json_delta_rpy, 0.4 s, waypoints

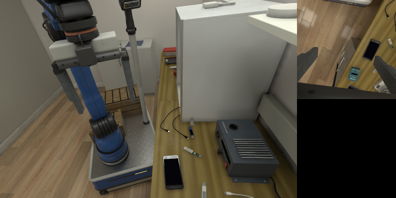R 667 68 1025, 0 0 -100, 0 100 0, 128. Camera 1020 136 1259, -81 11 -58, 21 97 -12

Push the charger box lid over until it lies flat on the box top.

{"arm": {"position": {"x": -7.8, "y": 8.8, "z": -3.2}, "rotation": {"roll": 0.7, "pitch": -1.6, "yaw": 1.5}}}
